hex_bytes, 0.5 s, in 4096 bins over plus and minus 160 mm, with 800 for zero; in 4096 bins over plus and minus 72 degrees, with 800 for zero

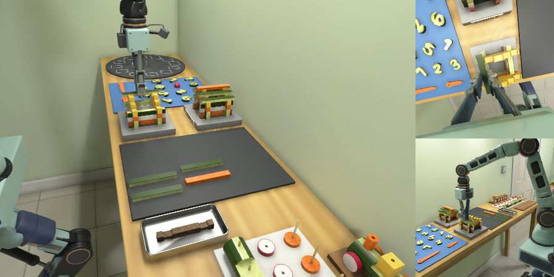R -197 332 822, 0 100 0, 38 -1 -93, 16. Base. Camera 448, 3 53 85, 100 -5 0

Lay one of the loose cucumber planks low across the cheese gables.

7FF800864800800800E67800800800
